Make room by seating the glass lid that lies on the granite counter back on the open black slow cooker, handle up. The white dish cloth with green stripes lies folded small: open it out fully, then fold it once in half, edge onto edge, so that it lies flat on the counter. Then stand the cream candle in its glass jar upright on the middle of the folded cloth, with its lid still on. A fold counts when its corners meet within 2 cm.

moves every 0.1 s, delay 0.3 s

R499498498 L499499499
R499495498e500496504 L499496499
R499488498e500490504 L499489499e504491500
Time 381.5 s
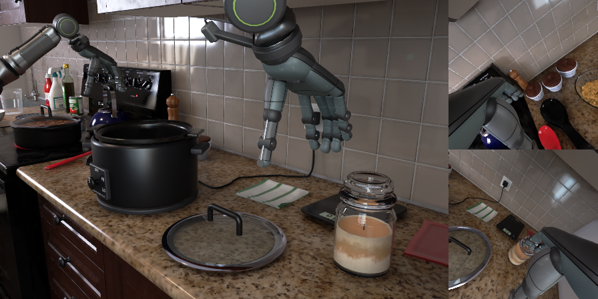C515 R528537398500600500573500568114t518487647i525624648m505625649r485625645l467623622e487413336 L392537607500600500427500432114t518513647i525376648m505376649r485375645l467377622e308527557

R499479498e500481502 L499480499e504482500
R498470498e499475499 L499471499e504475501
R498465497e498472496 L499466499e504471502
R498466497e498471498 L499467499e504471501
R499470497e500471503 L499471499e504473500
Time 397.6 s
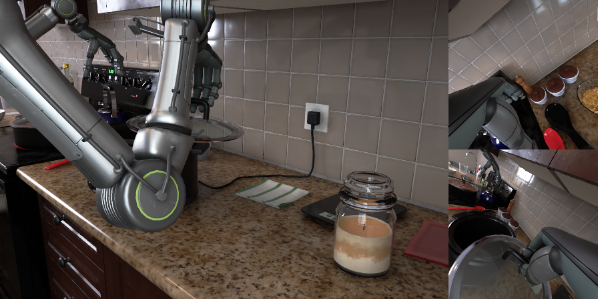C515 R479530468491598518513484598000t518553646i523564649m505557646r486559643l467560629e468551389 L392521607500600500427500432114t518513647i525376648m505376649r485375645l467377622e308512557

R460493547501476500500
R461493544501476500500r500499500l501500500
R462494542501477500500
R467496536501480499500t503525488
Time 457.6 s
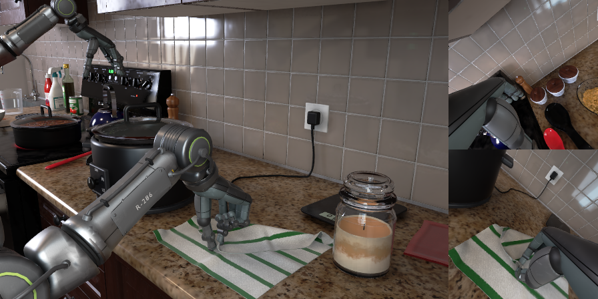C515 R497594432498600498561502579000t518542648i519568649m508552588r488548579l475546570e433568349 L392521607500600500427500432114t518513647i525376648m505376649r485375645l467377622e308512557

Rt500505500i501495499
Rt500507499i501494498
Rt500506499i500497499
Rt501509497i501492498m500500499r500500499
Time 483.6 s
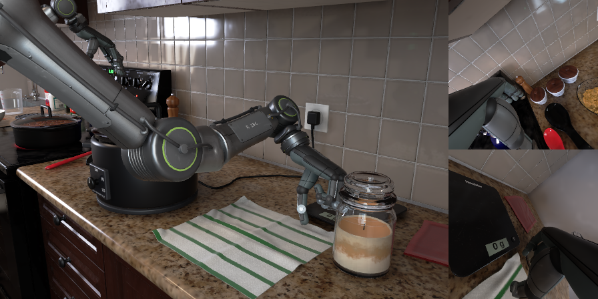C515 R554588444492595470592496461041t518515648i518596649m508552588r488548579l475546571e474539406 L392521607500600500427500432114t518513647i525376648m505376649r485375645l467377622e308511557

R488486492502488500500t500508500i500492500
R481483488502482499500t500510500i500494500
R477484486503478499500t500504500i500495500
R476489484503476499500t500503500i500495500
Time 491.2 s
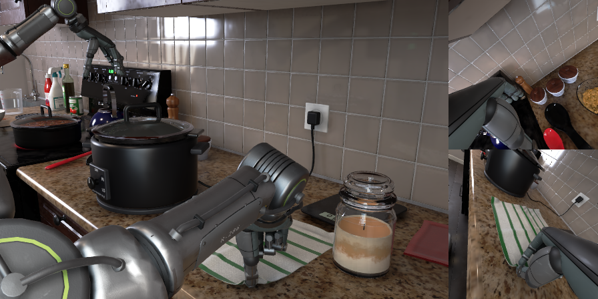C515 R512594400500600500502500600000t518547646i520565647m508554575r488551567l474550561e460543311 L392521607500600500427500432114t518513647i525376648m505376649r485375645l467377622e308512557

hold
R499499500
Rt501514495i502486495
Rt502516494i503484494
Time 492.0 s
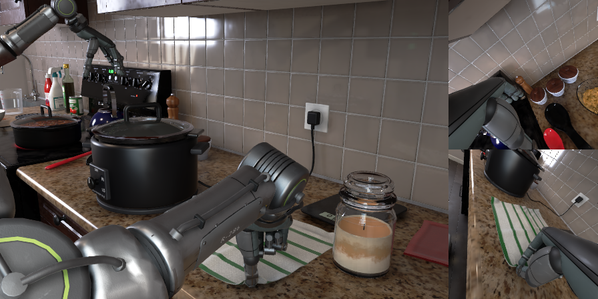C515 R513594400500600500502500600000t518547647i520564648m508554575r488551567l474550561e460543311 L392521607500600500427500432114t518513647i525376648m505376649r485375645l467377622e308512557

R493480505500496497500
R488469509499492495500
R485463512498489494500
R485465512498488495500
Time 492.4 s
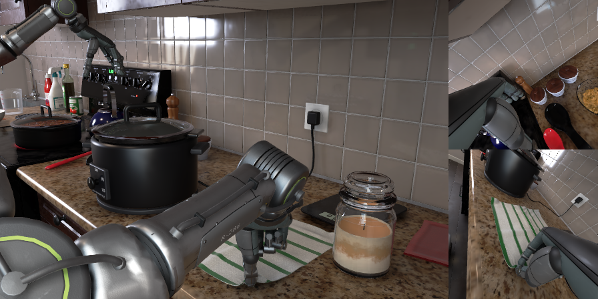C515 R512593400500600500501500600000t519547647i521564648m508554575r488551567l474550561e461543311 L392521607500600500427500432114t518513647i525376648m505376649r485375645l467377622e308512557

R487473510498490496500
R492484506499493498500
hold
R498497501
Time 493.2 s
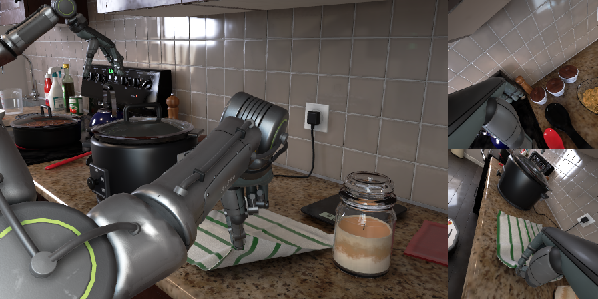C515 R507579406508600498485503599000t519547647i521564648m508554575r488551567l474550561e465541312 L392521607500600500427500432114t518513647i525376648m505376649r485375645l467377622e308512557

hold
hold
hold
R495494503500497499500
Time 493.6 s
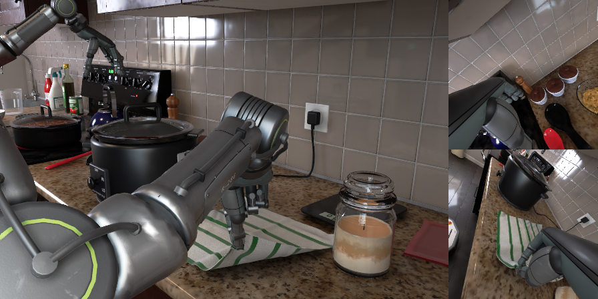C515 R507579406508600498485503599000t519547647i521564648m508554575r488551567l474550561e465541312 L392521607500600500427500432114t518513647i525376648m505376649r485375645l467377622e308512557

R491488506499493497500
R485481512499487495500
R480478515498483494500
R477477517498480493500
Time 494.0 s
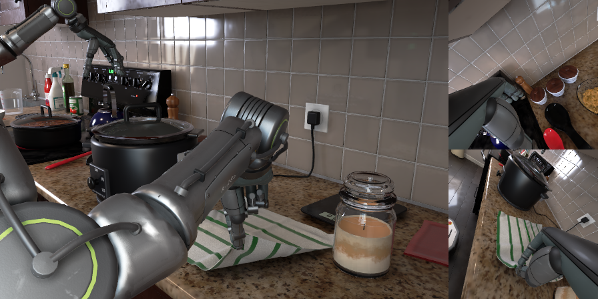C515 R506579406508600498485503599000t519547647i521564648m508554575r488551567l474550561e465541313 L392521607500600500427500432114t518513647i525376648m505376649r485375645l467377622e308512557

R476479518498478493500
R476482518499478493500
R476485519499477493500
R476489518500477492500
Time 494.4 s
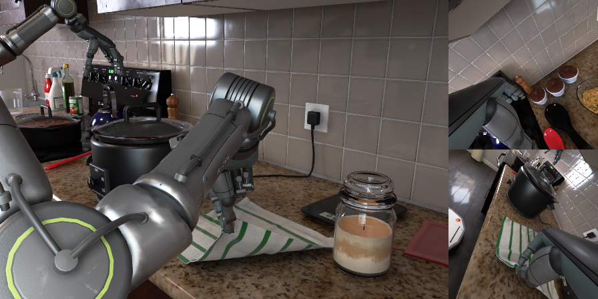C515 R501572411515599499469506595000t519547647i521564648m508554575r488551567l474550561e467543318 L392521607500600500427500432114t518513647i525376648m505376649r485375645l467377622e308512557

R476492518501477492500
R477496517501478492500
R477499517502478492500
R477503517503478492500
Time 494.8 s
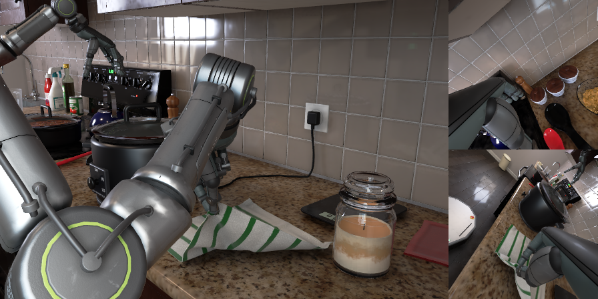C515 R494567417523597503447511584000t519547647i521564648m508554575r488551567l474550561e467548328 L392521607500600500427500432114t518513647i525376648m505376649r485375645l467377622e308512557

R477506517503477492500
R477509517504477493500
R478512516504478493500
R478516516504478493500
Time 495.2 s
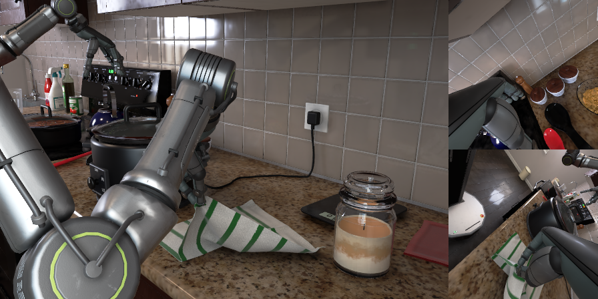C515 R487567423531594511429515568000t518547647i521564648m508554575r488551567l474550561e462554338 L392521607500600500427500432114t518513647i525376648m505376649r485375645l467377622e308512557

R478520516504478493500
R477526516504478493500
R478531516504479493500
R480534514503482494500
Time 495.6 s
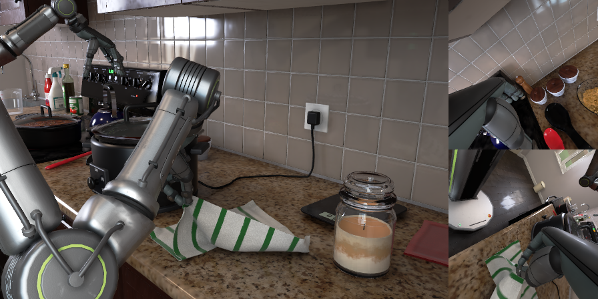C515 R480570429534591524415519549000t518547647i521564648m508554575r488551567l474550561e453561348 L392521607500600500427500432114t518513647i525376648m505376649r485375645l467377622e308512557

R483533511502486496500
R488529508500490497500
R492523505499494498500
R495515502
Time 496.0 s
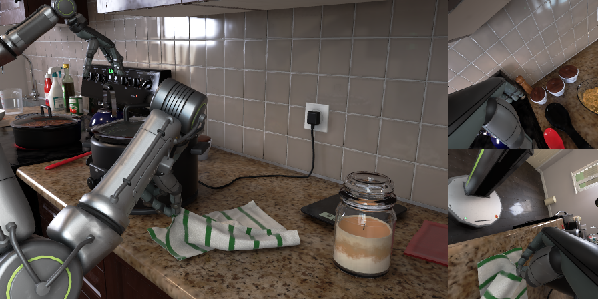C515 R473580436534587536407524529000t518548647i521564648m508554575r488551567l474550561e439567356 L392521607500600500427500432114t518513647i525376648m505376649r485375645l467377622e308512557

hold
hold
hold
hold
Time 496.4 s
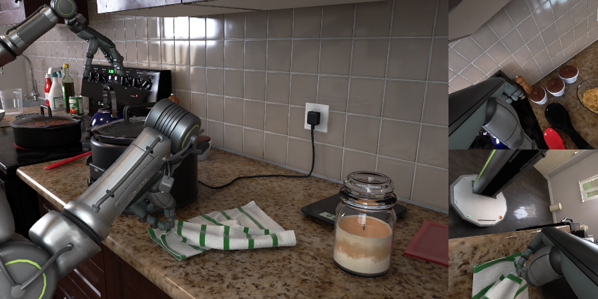C515 R470588438533586539406527521000t518548647i521564648m508554575r488551567l474550561e430570361 L392521607500600500427500432114t518513647i525376648m505376649r485375645l467377622e308512557

hold
hold
hold
R501499498
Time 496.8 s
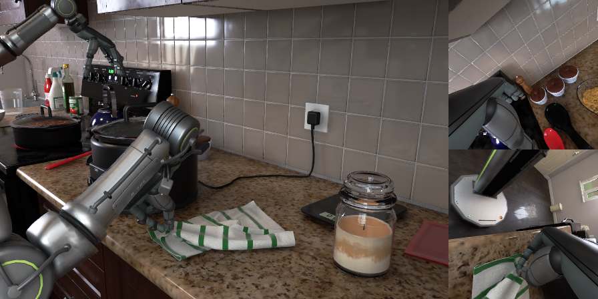C515 R469589438533586539406527520000t518548647i521564648m508554575r488551567l474550561e429570361 L392521607500600500427500432114t518513647i525376648m505376649r485375645l467377622e308512557

hold
hold
hold
hold
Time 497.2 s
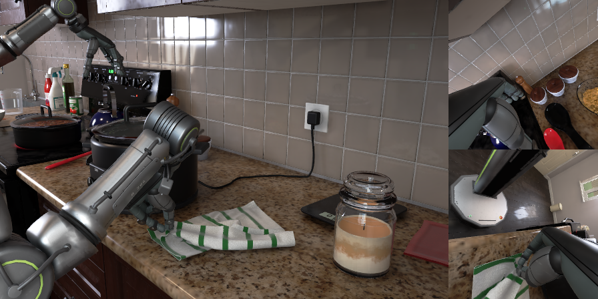C515 R470589438533586539406527520000t518548647i521564648m508554575r488551567l474550561e429570361 L392521607500600500427500432114t518513647i525376648m505376649r485375645l467377622e308512557

Rt502514495i501487495m500500501l500500501
Rt501501499i499500499m500501504r500498505l501498503
Rt500485501i497515501m500496508r500497510l500499505
Rt500480501i497520501m499498511r500498506l501498505
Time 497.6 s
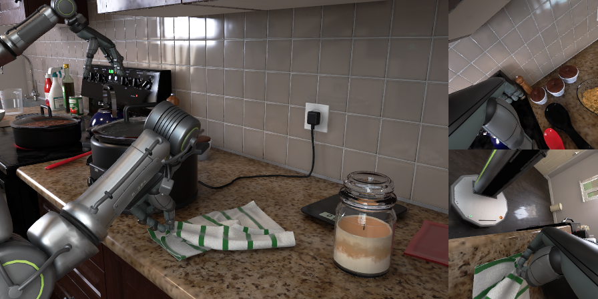C515 R470589438533586539406527520000t518548647i521564648m508554575r488551567l474550561e429570361 L392521607500600500427500432114t518513647i525376648m505376649r485375645l467377622e308512557

Rt500481501i498519501r500500503
Ri499509501m500501505r500500502l500500502
Rt500497500l500500502
Rr500500502l500500502
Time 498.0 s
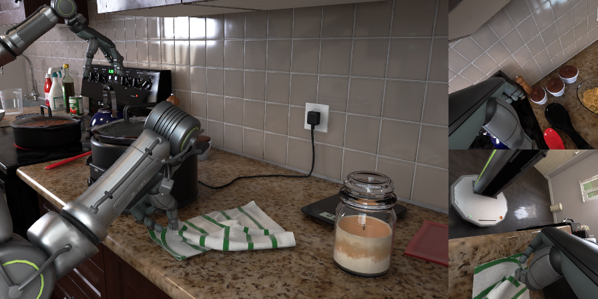C515 R470589438533586539406527520010t518536648i518576649m508551583r488548575l474548565e429570361 L392521607500600500427500432114t518513647i525376648m505376649r485375645l467377622e308512557

Ri500499500r500500502l500500502
Rl501500502
hold
hold
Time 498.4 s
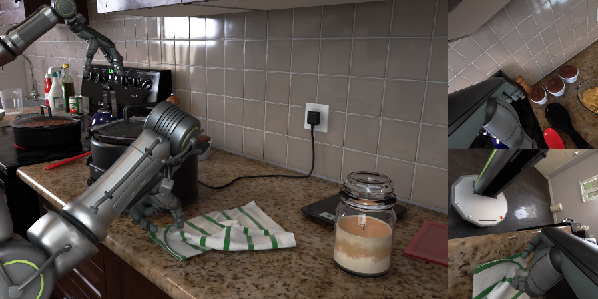C515 R470589438533586539406527520025t518526648i518586650m508552588r488548577l474547568e429570361 L392521607500600500427500432114t518513647i525376648m505376649r485375645l467377622e308512557

R501495499500501500500l500499501
R503487499500504500500
R508481500500509501500
R514480501500514502500
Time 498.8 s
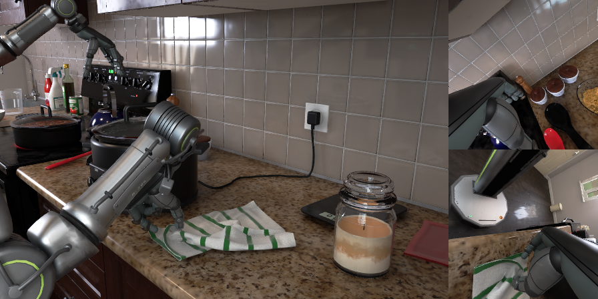C515 R470589438533586539406527520025t518526648i518585650m508552588r488548578l475547570e429570361 L392521607500600500427500432114t518513647i525376648m505376649r485375645l467377622e308512557

R519483501499519504500
R522487501499522504500
R523490502499523504500
R522493502500523504500
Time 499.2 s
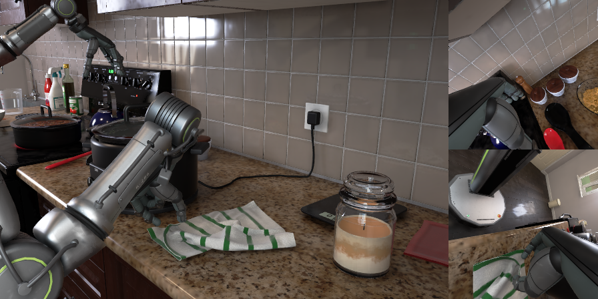C515 R472584438535586536408526528025t518526648i518585650m508552588r488548578l474546571e433569361 L392521607500600500427500432114t518513647i525376648m505376649r485375645l467377622e308512557

R523495502500524504500
R523496502500524505500
R523497502500524505500
R523498502500523505500
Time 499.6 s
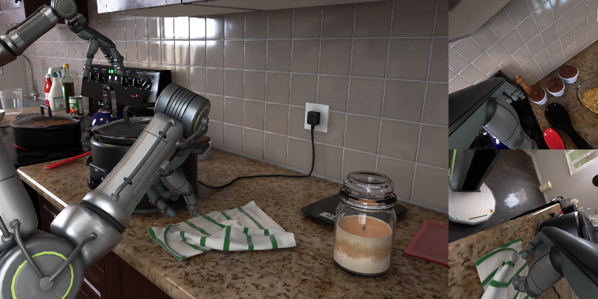C515 R479581439539589525416523549025t518526648i518585650m508552588r488548578l474546571e440567360 L392521607500600500427500432114t518513647i525376648m505376649r485375645l467377622e308512557

R523499502500523505500
R524499502500523505500
R524499502501523505500
R524498503501523505500
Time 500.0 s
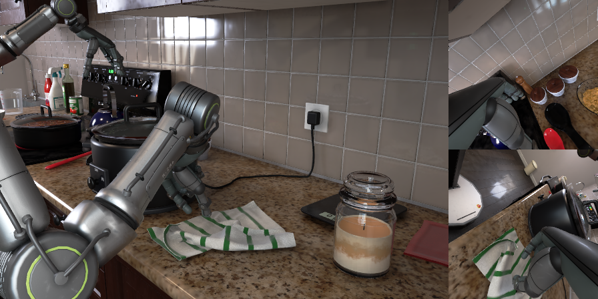C515 R487580440539591514431519570025t518526648i518585650m508552588r488548578l474546571e445565359 L392521607500600500427500432114t518513647i525376648m505376649r485375645l467377622e308512557

R524499503501523506500
R524498503501523506500
R524499504501523507500
R523499504501523507500
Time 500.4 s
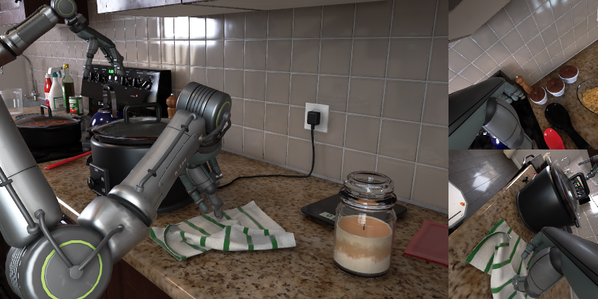C515 R494580440535594504450515586025t518526648i518585650m508552588r488548578l474546571e450564358 L392521607500600500427500432114t518513647i525376648m505376649r485375645l467377622e308512557

R524499504501523507500
R524498503502523507500
R524498503502523507500
R524498503503523507500
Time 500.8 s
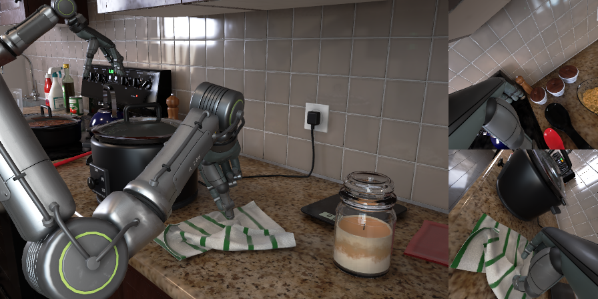C515 R502580442527596496473511596025t518526648i518585650m508552588r488548578l474546571e455562359 L392521607500600500427500432114t518513647i525376648m505376649r485375645l467377622e308512557

R524498503504522506500
R524498502504522506500
R523499501504523505500
R524498501505523505500
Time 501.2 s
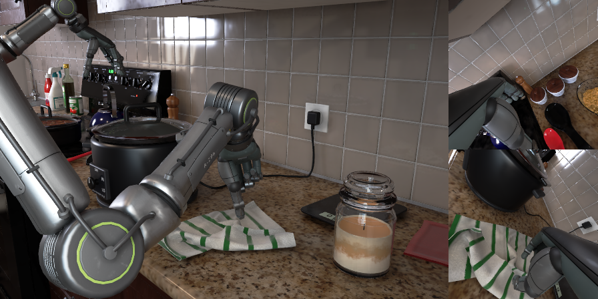C515 R509580443517598492498509600025t518526648i518585650m508552588r488548578l474546571e460559360 L392521607500600500427500432114t518513647i525376648m505376649r485375645l467377622e308512557

R524499502505523504500
R524499501506523504500
R523500501506523503500
R523501501506522503500
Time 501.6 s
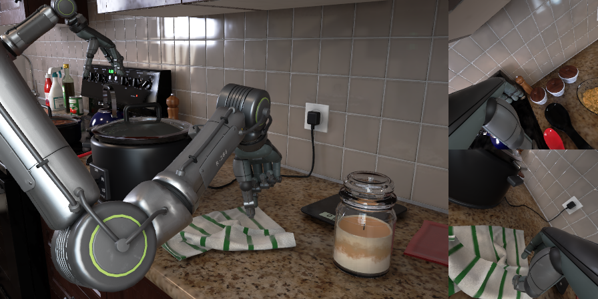C515 R517580444509599493523505597025t518526648i518585650m508552588r488548578l474546571e463557360 L392521607500600500427500432114t518513647i525376648m505376649r485375645l467377622e308512557

R520503500505520502500
R517506500504517501500
R511507499503512501500
R506505499
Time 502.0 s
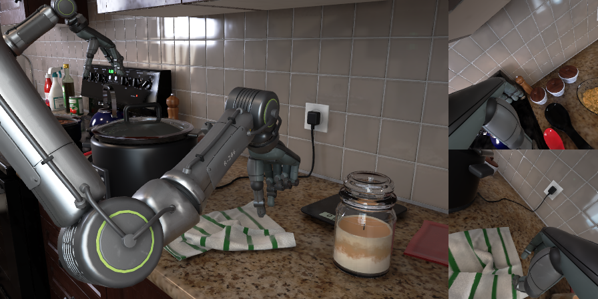C515 R524580445503600498547501588025t518526648i518585650m508552588r488548578l474546571e465556359 L392521607500600500427500432114t518513647i525376648m505376649r485375645l467377622e308512557

hold
hold
hold
R502500494500497499500t500501500i500497500
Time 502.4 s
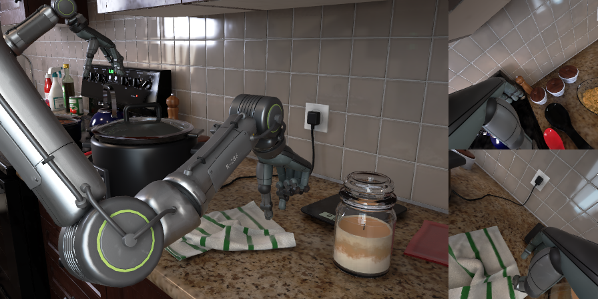C515 R529582446500600501560499580025t518526648i518585650m508552588r488548578l474546571e465556360 L392521607500600500427500432114t518513647i525376648m505376649r485375645l467377622e308512557

R505502489500493499500
R510504480500488499500t501506499i501492498m500500499r500500499l501500499
R513507474501485500500t500501500i500498499m499500501r500500501l501500500
R513514474501486500500i500498500
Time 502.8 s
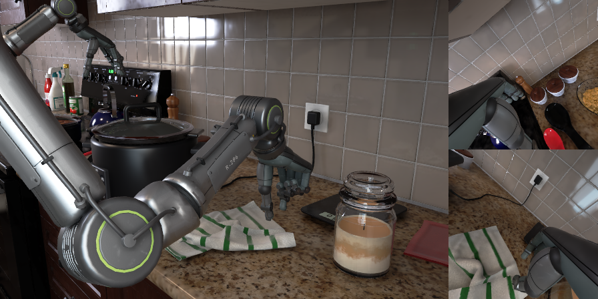C515 R529582446501600501560498580024t518527648i518585650m508552588r488548578l474546571e465556359 L392521607500600500427500432114t518513647i525376648m505376649r485375645l467377622e308512557

R511521479501489500500t500505499i500494499m500500499r500500499l500500499
R506524487t501512497i502487497m500500496r500500496l500500497
R503522494t500499500i500502500m500500501r500499500l500500501
R500515498t499495502i499508502m500500502r500500502l500500502
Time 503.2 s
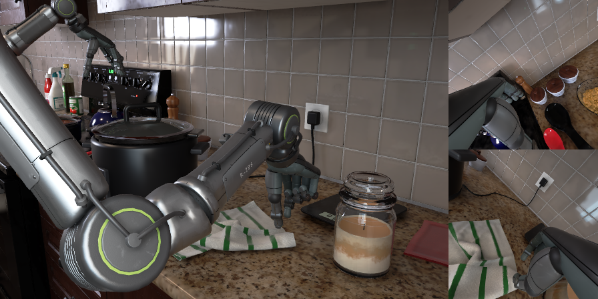C515 R532584439501600501548498588019t518529648i518580649m507552588r488548579l475546571e469553351 L392521607500600500427500432114t518513647i525376648m505376649r485375645l467377622e308512557

Rl500500502
Rt500498501
hold
hold
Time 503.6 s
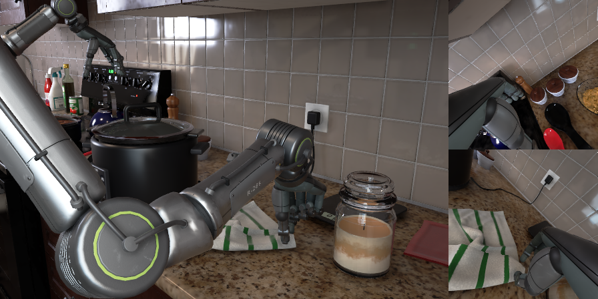C515 R534592436501600502543498590016t518532647i519578648m507552588r488548578l475546571e469553349 L392521607500600500427500432114t518513647i525376648m505376649r485375645l467377622e308512557

hold
hold
hold
hold
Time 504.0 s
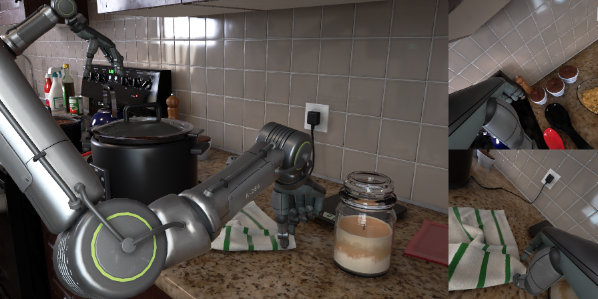C515 R534592436501600502543498590019t518530648i518581649m508552588r488548579l475546571e468553349 L392521607500600500427500432114t518513647i525376648m505376649r485375645l467377622e308512557

hold
R499499498t500505500i500496500
R500499497t500506500i500495500
R500500496t500506500i500494500
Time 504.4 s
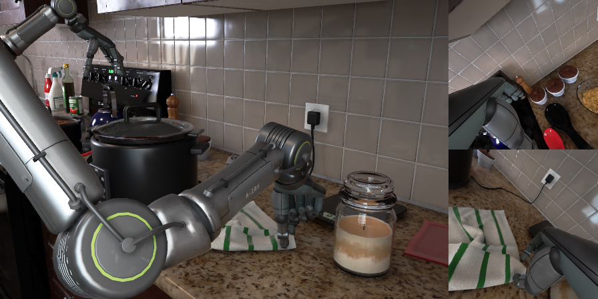C515 R534592436501600502543498590019t518530648i518581649m508552588r488548579l475546571e468553349 L392521607500600500427500432114t518513647i525376648m505376649r485375645l467377622e308512557

Rt500505500i500494500
R500500497t500505500i500494500
Rt500505500i501494500
Rt500505500i501494500
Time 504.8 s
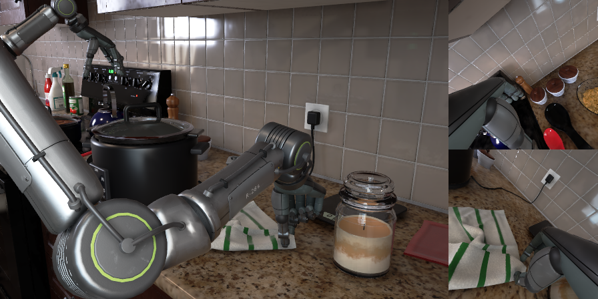C515 R534592436501600502543498590012t518535648i518577650m508552588r488548579l475546571e468553349 L392521607500600500427500432114t518513647i525376648m505376649r485375645l467377622e308512557

Rt500505500i501494500
Rt499505500i500494500
Rt499505500i500494500
Rt500505500i501494499
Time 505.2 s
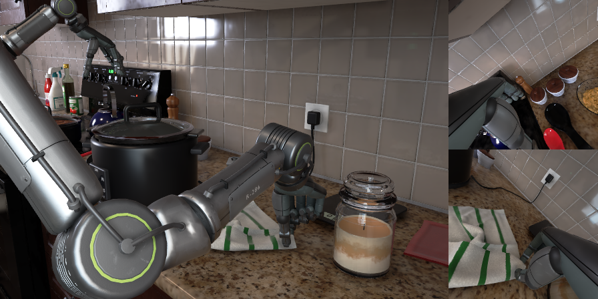C515 R534593435501600502543498590002t518541648i519570650m508552588r488548579l475546571e468553348 L392521607500600500427500432114t518513647i525376648m505376649r485375645l467377622e308512557

Rt500506499i501493498
Rt500507499
Rt500505499i500496499
Rt501510497i501491497m500500498r500500498l500500498
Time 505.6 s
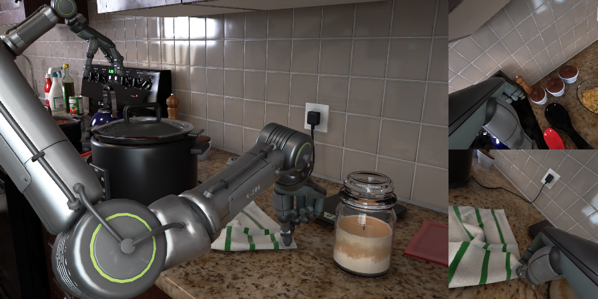C515 R534593435501600502543498590000t517546649i519564650m508552588r488548579l475546571e468553348 L392521607500600500427500432114t518513647i525376648m505376649r485375645l467377622e308512557

Rt502515495i503484495m500500496r500500496l501500497
Rt502517494i503483494
Ri503483494m500500496r500500496l501501497
Rm500500496r500500497l501501497
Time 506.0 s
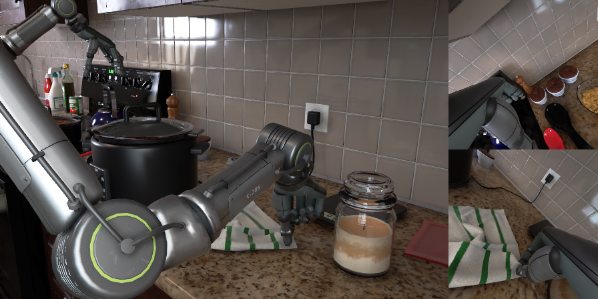C515 R534593435501600502543498590000t517546649i519564650m508552588r488548578l475546571e468553348 L392521607500600500427500432114t518513647i525376648m505376649r485375645l467377622e308512557

Rm500500496r500500497l501501497
R499494502500499500500m500500496r500500497l500501497
R499485508499497500500m500500496r500501497l500500497
R498476518498495501500r499501497l500500497
